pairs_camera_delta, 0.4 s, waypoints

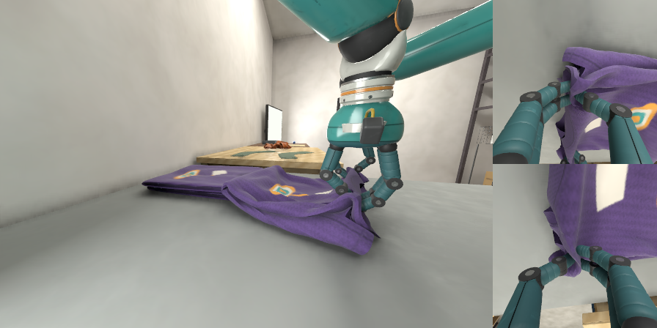R 286 24 454, 8 97 24, -87 -5 49, 0, tips 0 -7 142, 12 9 144, -12 10 144. L 178 56 268, 9 96 26, -86 -6 50, 0, tips 0 7 141, 12 -9 145, -12 -10 145. Base. Head -28 10. Camera 167, 0 -98 -17

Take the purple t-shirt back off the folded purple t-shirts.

R: position x=+26 y=+7 z=-17 rotation rx=-1.1 ry=-0.8 rz=-0.1 thumb thumb_x=+0 thumb_y=+23 thumb_z=-15 index index_x=+0 index_y=-21 index_z=-11 middle middle_x=+0 middle_y=-19 middle_z=-10 | L: position x=+30 y=+8 z=-19 rotation rx=+0.0 ry=-1.3 rz=-0.2 thumb thumb_x=+0 thumb_y=-23 thumb_z=-14 index index_x=+0 index_y=+21 index_z=-11 middle middle_x=+0 middle_y=+21 middle_z=-10 | base forward=+0 left=+0 turn_left=+0.0 | head pan=+0.2 tilt=+0.0
